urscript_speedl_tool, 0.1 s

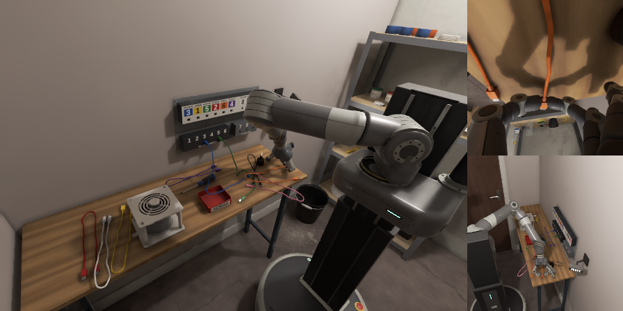R 350 718 1016, 39 89 24, -38 -9 92, 8, tips 0 -18 157, 30 112 166, 0 13 159, -30 99 174. Base. Camera 1562, 4 55 84, 100 -7 0

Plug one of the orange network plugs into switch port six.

speedl(in_tool([-0.072, 0.047, -0.157, -0.16, 0.08, -0.28]), a=5)
rq_move(255)
set_thumb([0.000, -0.030, 0.030])
set_index([0.000, -0.024, 0.017])
set_middle([0.000, 0.050, 0.050])
set_ring([0.000, -0.028, 0.018])
set_base([0.000, 0.000, 0.00])
